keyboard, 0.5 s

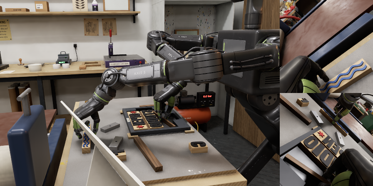R 89 353 924, -9 100 -3, -92 -9 -37, 0, tips 16 36 125, 16 56 126, 7 44 67, -10 41 59, -22 40 54. L -193 353 773, 0 100 1, 98 0 19, 17, tips 15 -24 124, 15 -70 126, 6 -43 74, -10 -40 66, -21 -39 59. Base. Camera 386, 0 26 97, 100 2 0

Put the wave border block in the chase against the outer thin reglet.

R> d2 r10 w2 k7 j18 z17 thumb -1 -16 0 index -2 17 0 middle 0 0 4 ring 0 0 3 little 0 -2 3 L> f2 x5 thumb 0 -2 0 index 0 6 -1 middle -1 0 0 little 0 0 1
